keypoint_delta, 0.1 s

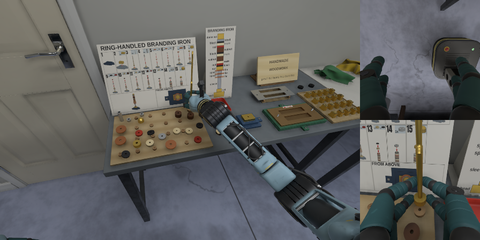R 50 431 573, -29 34 89, 95 0 31, 0, tips 19 -8 131, 19 8 131, -19 18 133, -19 -18 133. L -402 513 37, 0 100 0, 98 0 21, 112, tips 19 66 131, 19 -66 131, -19 -66 131, -19 66 131. Base. Head -12 45. Camera 1301, 0 71 71, 100 0 0

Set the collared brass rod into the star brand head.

R548498498469501483466501489t500501500i500499500m500491498r500509497 L500500500500500500500500500 B500500500
